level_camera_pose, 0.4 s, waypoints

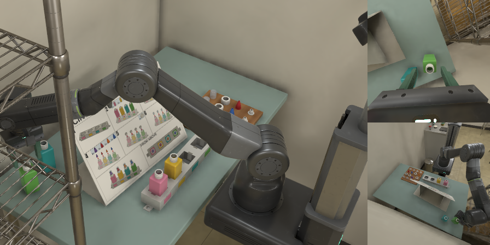R -404 1103 1076, 0 100 0, -79 0 -61, 62. Base. Camera 1242, 4 65 76, 100 -6 0
R399776519500600500421500439062 B500500500

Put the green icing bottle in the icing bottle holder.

R398782520500600500419500442062
